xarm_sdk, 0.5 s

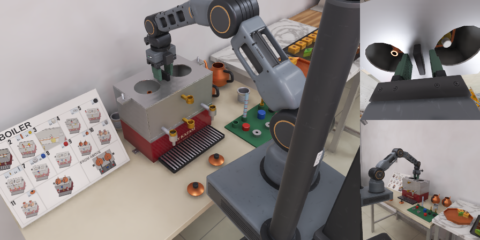R 611 66 1014, 0 0 -100, 15 -99 0, 41. Base. Camera -268 540 1604, 66 -40 -63, -55 -83 -5
arm.set_servo_cartesian([611.1, 65.5, 1013.9, 179.8, 0.1, 8.8])
arm.set_gripper_position(369)
base.move(0.0, 0.0, 0.0)

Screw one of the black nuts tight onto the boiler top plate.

arm.set_servo_cartesian([605.7, 49.0, 1074.4, 179.8, 0.1, 8.8])
